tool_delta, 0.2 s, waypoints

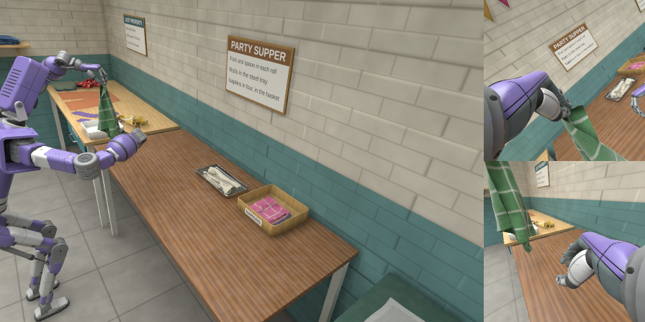R -561 741 1508, -52 81 28, 24 -17 96, 26, tips 15 26 124, 21 67 126, 4 68 125, -13 68 122. L -746 440 1680, 48 87 12, -84 50 -20, 0, tips 14 -38 124, 22 -48 125, 3 -48 126, -12 -47 121. Base. Camera 937, 3 46 89, 100 -7 0

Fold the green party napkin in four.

R500500500500500500501t500499501m500499500r499500500 L500500500t502490497i498507497m501504498r500500500 B500500500
